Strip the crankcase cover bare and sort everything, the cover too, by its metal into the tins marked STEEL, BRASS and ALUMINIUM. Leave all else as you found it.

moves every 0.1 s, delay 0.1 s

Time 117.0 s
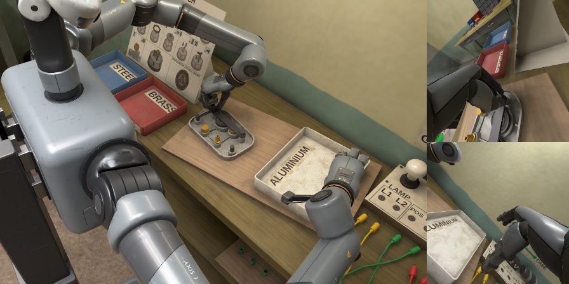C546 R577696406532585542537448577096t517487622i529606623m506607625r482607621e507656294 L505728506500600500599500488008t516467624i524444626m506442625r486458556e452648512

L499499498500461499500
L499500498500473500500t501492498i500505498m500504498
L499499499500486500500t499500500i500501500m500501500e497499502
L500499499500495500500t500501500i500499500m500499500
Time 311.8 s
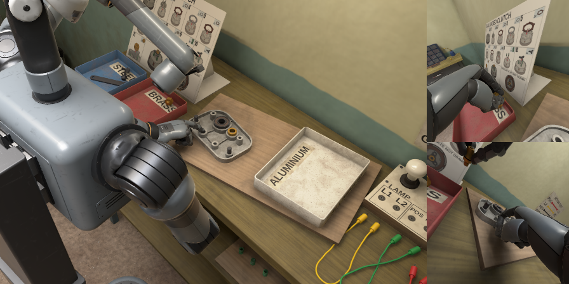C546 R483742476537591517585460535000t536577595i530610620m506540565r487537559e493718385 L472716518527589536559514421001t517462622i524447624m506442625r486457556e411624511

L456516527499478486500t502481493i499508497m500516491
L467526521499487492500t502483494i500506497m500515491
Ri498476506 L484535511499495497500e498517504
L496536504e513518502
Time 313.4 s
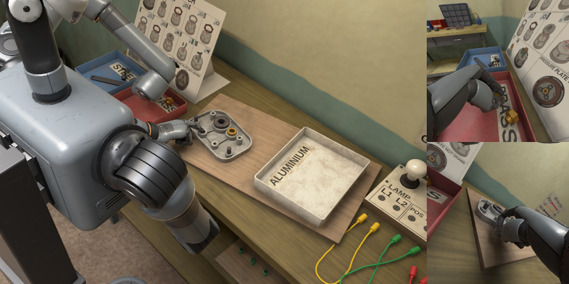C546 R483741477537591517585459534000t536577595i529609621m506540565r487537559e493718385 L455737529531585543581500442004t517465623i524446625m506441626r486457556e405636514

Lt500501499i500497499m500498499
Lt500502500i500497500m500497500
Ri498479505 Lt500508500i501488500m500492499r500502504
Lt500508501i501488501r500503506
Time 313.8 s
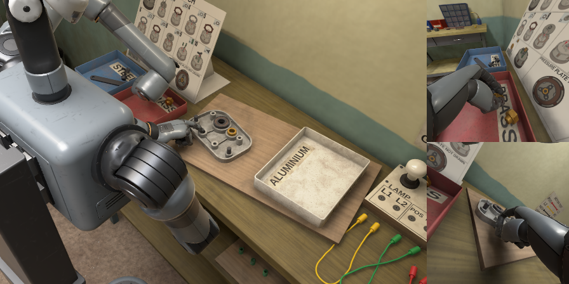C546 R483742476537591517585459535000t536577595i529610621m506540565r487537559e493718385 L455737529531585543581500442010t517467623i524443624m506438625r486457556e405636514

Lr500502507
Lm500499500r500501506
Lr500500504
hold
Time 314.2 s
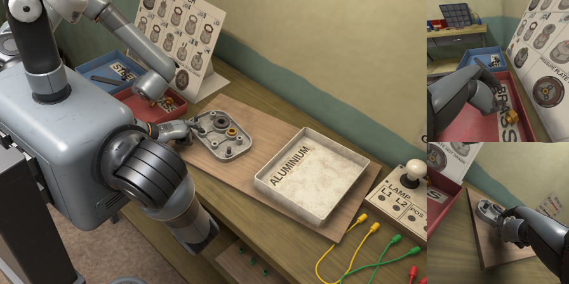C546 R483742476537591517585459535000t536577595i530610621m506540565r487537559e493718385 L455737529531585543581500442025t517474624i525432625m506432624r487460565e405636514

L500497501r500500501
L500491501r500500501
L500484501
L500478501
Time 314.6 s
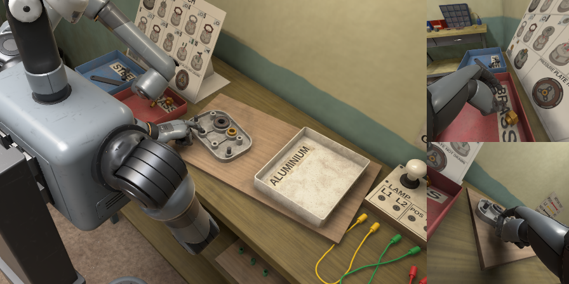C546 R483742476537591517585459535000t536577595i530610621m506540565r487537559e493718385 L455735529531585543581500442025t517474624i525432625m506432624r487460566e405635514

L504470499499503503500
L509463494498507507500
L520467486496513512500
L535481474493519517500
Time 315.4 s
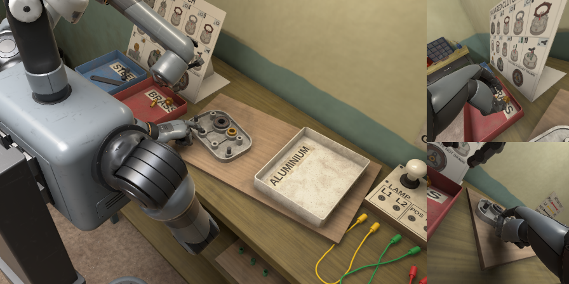C546 R483742476537591517585460535000t536577595i530610621m506540565r487537559e493718385 L476717510512598518545510411025t517474624i525432625m506432624r487460567e418624508

L536504472489520510500
L527510480492514506500
L516516489495509503500
L507519496497505502500
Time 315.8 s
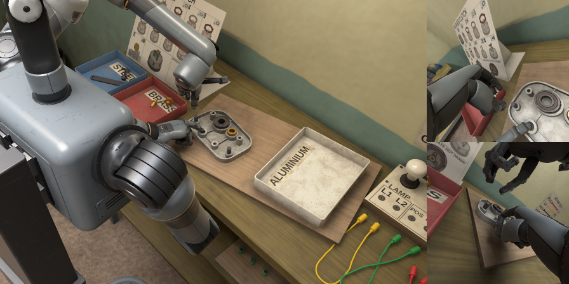C546 R483742476537591517585459535000t536577595i530610621m506540565r487537559e493718385 L489719499502600503519503402025t517474624i525432625m506432624r487460567e426626506

L501516500498503501500
hold
hold
L500500501
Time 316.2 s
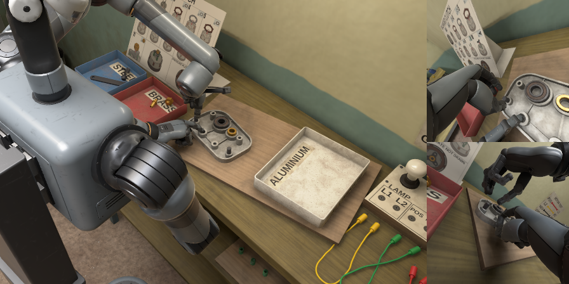C546 R483742476537591517585459535000t536577595i530610621m506540565r487537559e493718385 L491725498499600500514500401025t517474624i525432625m506432624r487460567e428629505

hold
L500504501
L500510501
L501515500
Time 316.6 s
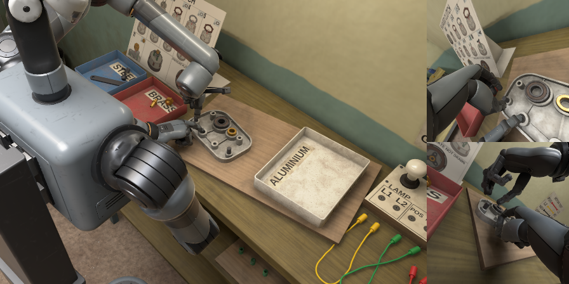C546 R483742476537591517585459535000t536577595i530610621m506540565r487537559e493718385 L491727498500600500514500401025t517474624i525432625m506432624r487460567e429630505

Ri498479505 L501515500
L501513501
L500511501
L500507501t500494500i499506500m500504501
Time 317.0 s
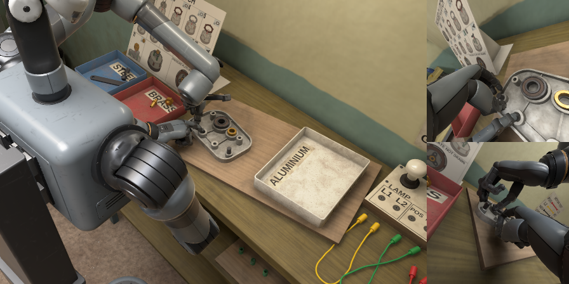C546 R483742476537591517585459535000t536577595i530610621m506540565r487537559e493718385 L491733498500600500514500401025t517474624i525432625m506432624r487460567e431634505

hold
Lt500494500i499506500m500505500
Lt500495500i499506500m500506500
Lt500495500i499506500m500506500
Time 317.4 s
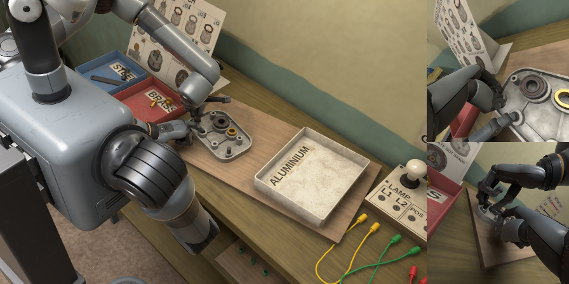C546 R483742476537591517585459535000t536577595i530610621m506540565r487537559e493718385 L491733498500600500514500401012t517467624i525439625m506438625r487460567e431634505

Lt500495500i499507500m500506500
Lt500495499m500501499
Lt500498499i500503499m500502499
Lt501487495i499508496m500507496r500500499
Lt503477490i499514494m500513494r500500497
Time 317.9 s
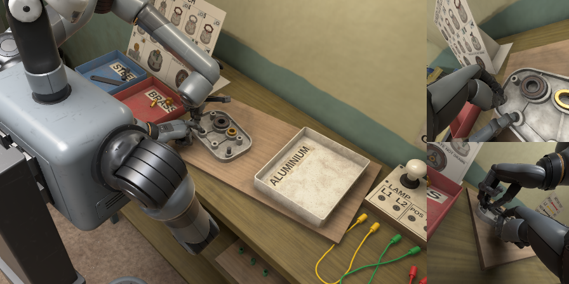C546 R483742476537591517585459535000t536577595i530610621m506540565r487537559e493718385 L491733498500600500514500401006t517464624i524443626m506441625r487460567e431634505

Li499513495
Lt502479492r500500497
Lr500500497
Lr500500497
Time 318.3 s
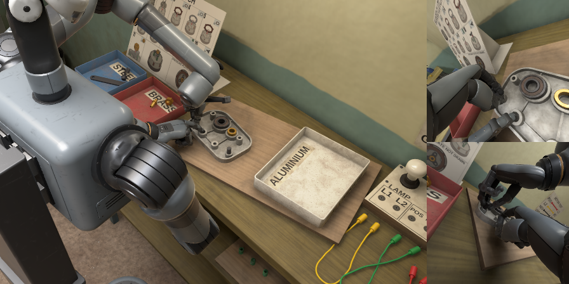C546 R483742476537591517585459535000t536577595i530610621m506540565r487537559e493718385 L491733498500600500514500401002t517462623i524445625m506442624r487460563e431634505

Lt503478491r500500497
hold
Ri498480504 Lt503477490i499513494m500512494r500499497
Li499514494m500513494
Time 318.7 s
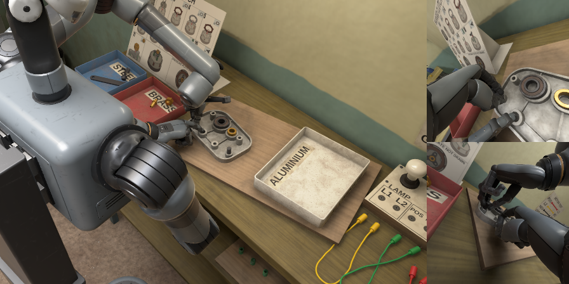C546 R483742476537591517585459535000t536577595i530610621m506540565r487537559e493718385 L491733498500600500514500401002t517462623i524444625m506442625r487460560e431634505

Lt503476489r500499498
L500499501t503475489r500499499
L500498501i499514494r500499499
L500497501t503474488m500514493r500499499
L500496500t504471486i499516493m500515492
L500495500
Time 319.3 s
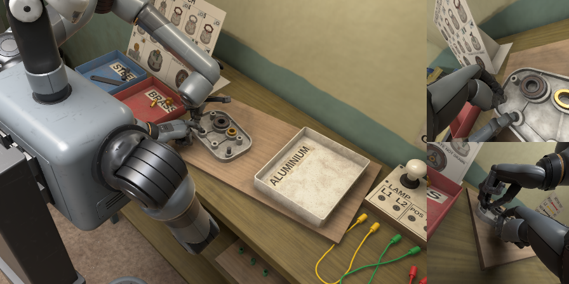C546 R483742476537591517585459535000t536577595i529610621m506540565r487537559e493718385 L491733498499600500514500401002t517462623i524445625m506442625r486457557e431634505

Ri498480505 L499495500m500516492
L499497501
L500497501
L500497501
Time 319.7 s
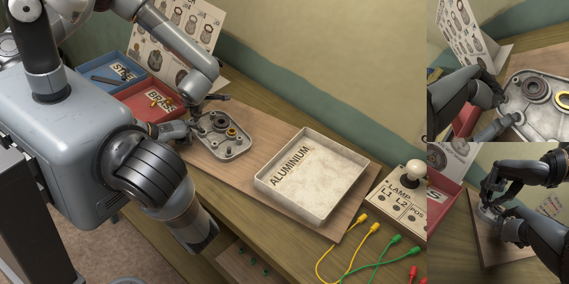C546 R483742476537591517585459535000t536577595i530610621m506540565r487537559e493718385 L491731498500600500514500401001t517461623i524445625m506442625r486457556e430633505

L500498501
L500497501
L500496500
L501495500
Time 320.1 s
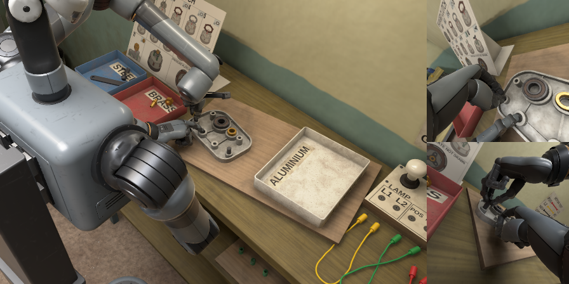C546 R483742476537591517585459535000t536577595i530610621m506540565r487537559e493718385 L491729498500600500514500401001t517461623i524445625m506442625r486457556e430632505

L501494501
L500495501
hold
hold
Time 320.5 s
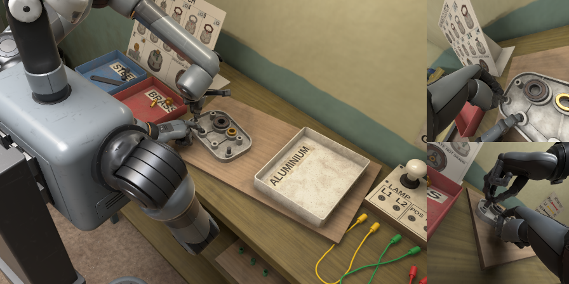C546 R483742476537591517585459535000t536577595i530610621m506540565r487537559e493718385 L491727497500600500514500401001t517461623i524445625m506442625r486457556e429631505

hold
L501494501
R500506499 L500487501
R499502499 L499481501
R499496500 L496478504e491483500
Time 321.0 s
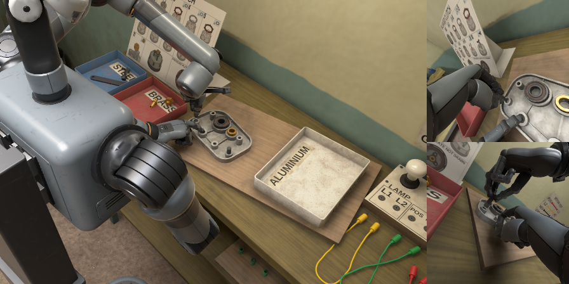C546 R483741476537592516585460535000t536577595i529609621m506540565r487537559e493718385 L491723498500600500514500401001t517461623i524445625m506442625r486457556e427628505

R498491500 L485479514501499500500
R499488499i499486502 L473484524502496499500
R499483500i499493501 L463492532505489498500
R500479499i500499500 L457498536508481496500
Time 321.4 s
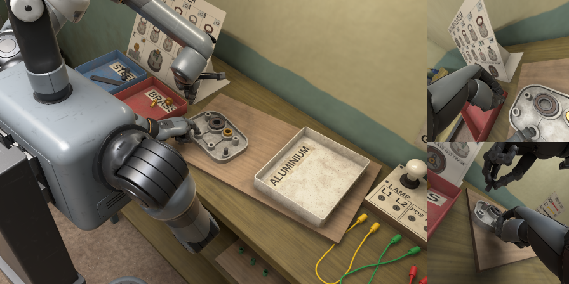C546 R483738476535593515585462536000t536577595i528592625m506540565r487537559e493718386 L485716503501600502516501401001t517461623i524445625m506442625r486457556e420622507

R507477492i501511498 L456501537511476494500
R515478484i501514497 L457502537512473492500
R521487476i501512497e510502475 L458502537513471490500
R523497473i501511497e502505463 L457502537513470489500
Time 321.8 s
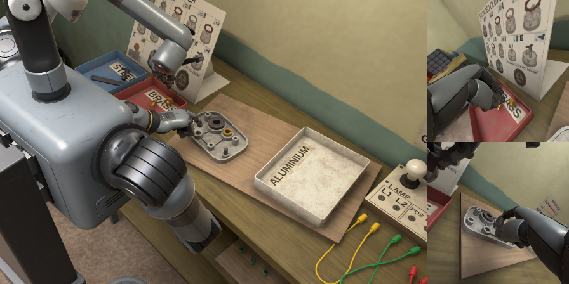C546 R486728471534593515585463536000t536577595i529601623m506540565r487537559e496718381 L464716523508598520554513417001t517461623i524445625m506442625r486457556e404622511

R517507480i501508498e494506465 L456502536512471487500
R510513488e490505474 L455502537511472485500
R503514496e490504484 L454502539509475486500
R500512500500500500500e491502491 L456504539508479487500
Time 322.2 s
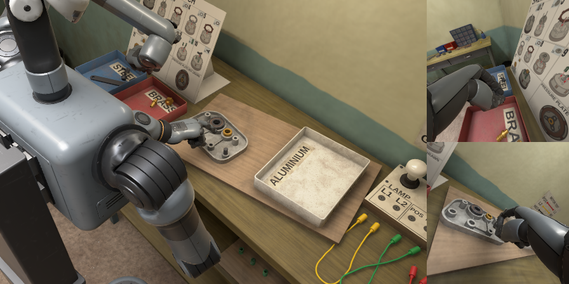C546 R493731463534593514585463536000t536577595i530610621m506540565r487537559e492720369 L445716541514590541586509451001t517461623i524445625m506442625r486457556e390624512

R500507500e495501496 L459510536506486490500
L464517532503492494500
L478528520501496498500
R500500500 L492536507
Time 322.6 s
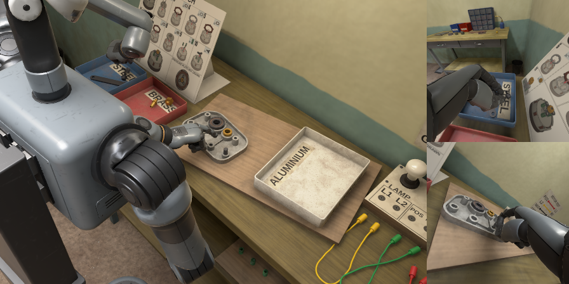C546 R493733463535593514585463536000t536577595i530610621m506540565r487537559e491721368 L428722556517585550595500469001t517461623i524445625m506442625r486457556e380628512

L500532501
L501523500
L500516499
L500510498
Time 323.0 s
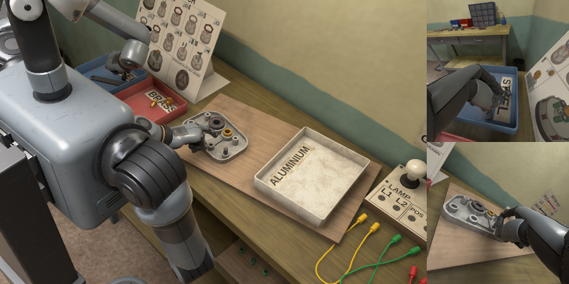C546 R493734464534593514586463536000t536577595i530610621m506540565r487537559e491721368 L427735558516585550595500469001t517461623i524445625m506442625r486457556e385634514

L499507498500500499500
hold
hold
L500502501
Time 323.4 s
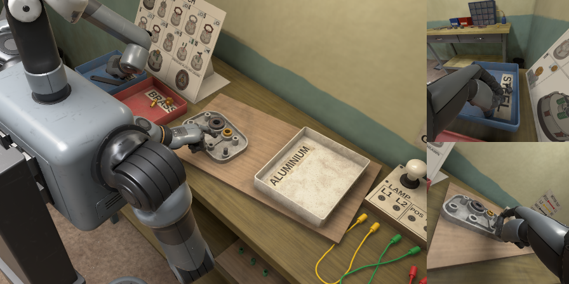C546 R493733463534593514586463536000t536577595i530610621m506540565r487537559e491721368 L427736557516585550595500469001t517461623i524445625m506443625r486457556e385635514

R500500500
hold
R499501499 Lt503478491i499512495m500513494
R497505499e491502495 Lt501492497i500504498m500504498
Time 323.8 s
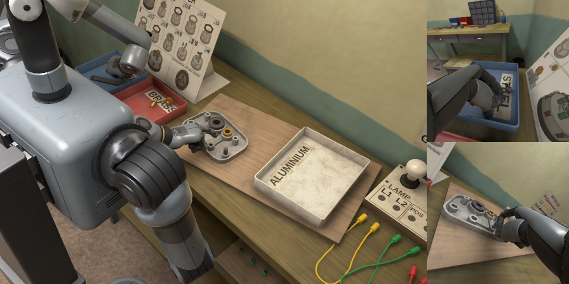C546 R493734463534593514585463536000t536577595i530610621m506540565r487537559e491721368 L427737557517585550595500469001t517461623i524445625m506442625r486457556e385635514

R494510498e483503491 L500499500t500501500i500499500m500499500
R493513497e487502491 L500493500t500501500i500499500m500499500
R493514497 L500486500t500501500i500499500m500498500
R496514497 L500480499t500501500i500498500m500498500e496488497
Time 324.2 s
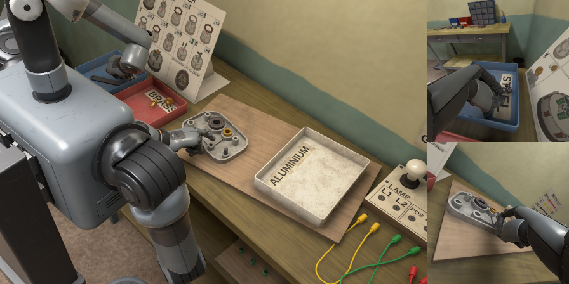C546 R490738463535593514585463536000t536577595i530610621m506540565r487537559e486722365 L427735557517585550595500469006t517464623i524443625m506440625r486457556e384633514

R499512499 L501476499t500505500i501494500m500495500r500501502
R500509500 L504468497t500510500i501488500m500490499r500501505
R500508500 L509463493m500492499r500502506
L524472482i500495500m500497500r500502506
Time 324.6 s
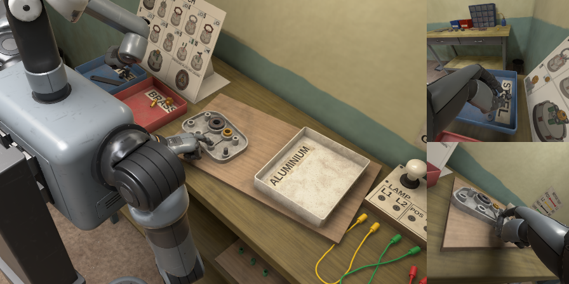C546 R489742462535592515585461535000t536577595i530614619m506540565r487537559e486721364 L428722556517585550595499469021t517471623i525434625m506433625r487458560e380626512

R501505501 L539486471r500501505
Ri499493503 L546495465500500501500i500501500
Ri499492503 L547499464500501502500m500501500r500500502
Ri499491503 L546500464500507505500e548502501
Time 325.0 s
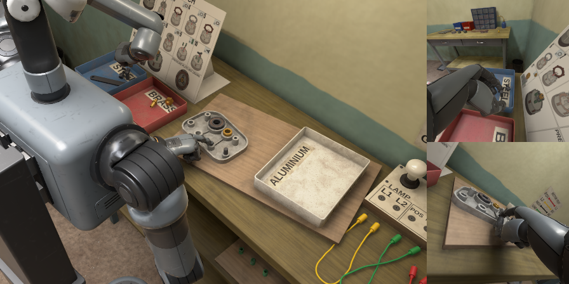C546 R489742462536592516585461535000t536577595i530615619m506540565r487537559e486721364 L441716544517585550595500469026t517474623i525432625m506432625r487460565e390626513

L545500465499515509500r500500501e548500497
Ri499491503 L546499465498522514500e548499493
L546499465497528517500
L546499465496533518500
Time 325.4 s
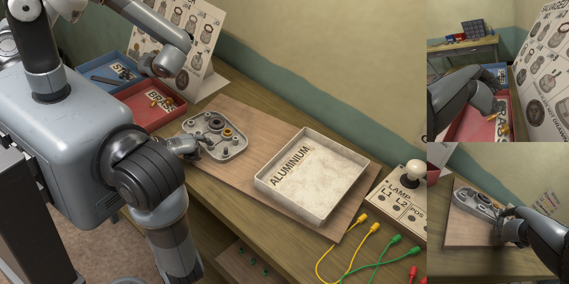C546 R489742462536592516585460535000t536577595i530614619m506540565r487537559e486721364 L461716528515588546586512450025t517474623i525432625m506432625r487460567e411627511

Ri499491503 L546499465495537519500
Ri499491504 L546499466495540518500
L545499466494542518500
Ri499490504 L545499466493544517500
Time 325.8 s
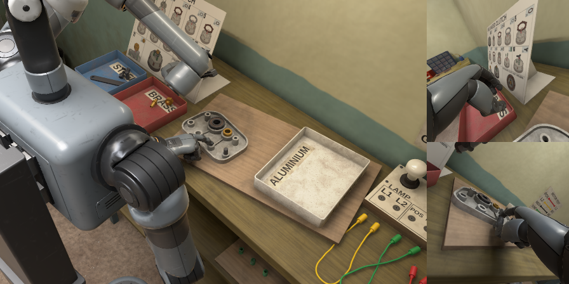C546 R489742462536592516585460535000t536577595i530613619m506540565r487537559e486721364 L484715509510594531533527409025t517474623i525432625m506432625r487460567e429622503

Ri499488504 L546500466493545515500
Ri499487504 L545500466492544512500
Ri499487504 L545499465492543510500
Ri499487504 L542500463492541509500
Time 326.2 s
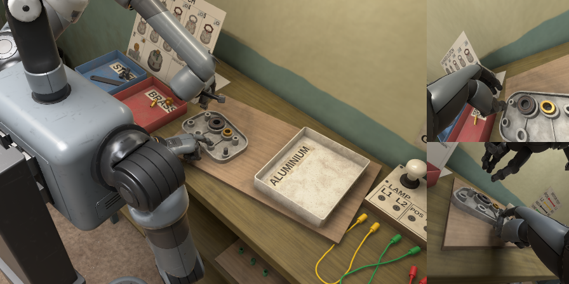C546 R490742462536592516585460535000t536577595i530612620m506540565r487537559e486721364 L503715492505599516464517408025t517474623i525432625m506432625r487460567e433619499

Ri499487504 L536502459491538507500
Ri499486505 L523505456492533504500
L511507456493527502500
L503512465494519502500
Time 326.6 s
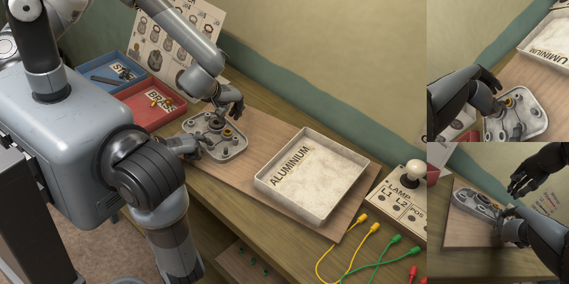C546 R490742462536592516585460535000t536577595i530612620m506540565r487537559e486721364 L516716473501600505420504440025t517474623i525432625m506432625r487460567e435620498

Ri499485504 L501516477496512501500
Ri499486504 L501519490497506500500
Ri498485504 L501518498
L500511501
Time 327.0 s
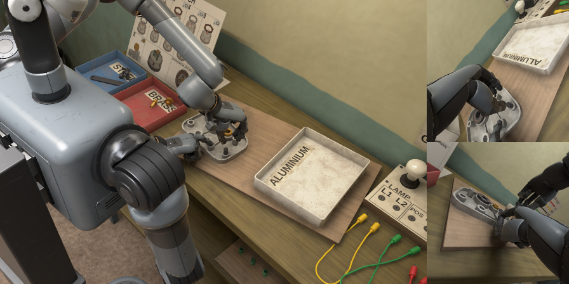C546 R490742462536592516585460535000t536577595i530611620m506540565r487537559e486721364 L516723464499600500411500454025t517474623i525432625m506432625r487460567e438625498

hold
Ri498485504
hold
hold
R499507500i498484505 L496501500500498500500
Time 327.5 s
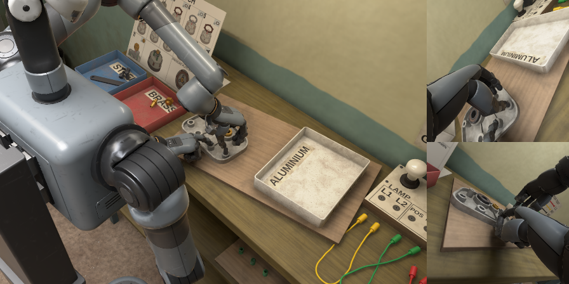C546 R490742462537592516585460535000t536577595i530611620m506540565r487537559e486721364 L516725464500600500411500454025t517474623i525432625m506432625r487460567e438626498

L492503498500497500500
L493509498500497500500
R500507500 L496514500500497500500
Ri498483505 L499515501
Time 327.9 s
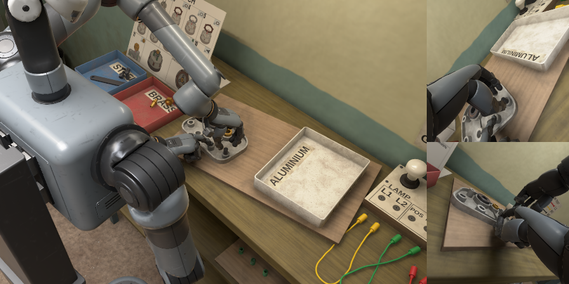C546 R490742462537592516585460535000t536577595i530612620m506540565r487537559e486721364 L514727463500600500413500451025t517474623i525432625m506432625r487460567e438626498

L500513500
Ri498482505 L500510500
L500507501t500498501i500504500m500503500
Lt500496501i499506500m500506500
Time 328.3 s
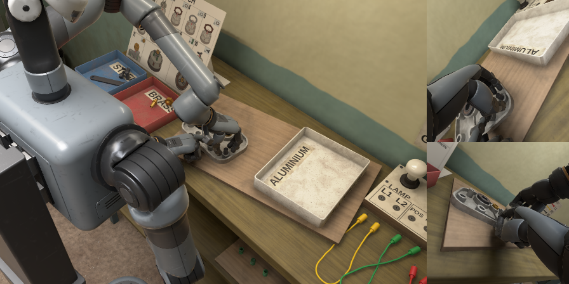C546 R490742462537592517585460535000t536577595i530611620m506540565r487537559e486721364 L513733463500600500414500449025t517474623i525432625m506432625r487460567e440630498

L501501501t500495500i499506500
Lt500494500i499506500m500506500
Ri498481505 Lt500494500i499506500m500506500
Lt500495500i499506500m500506500
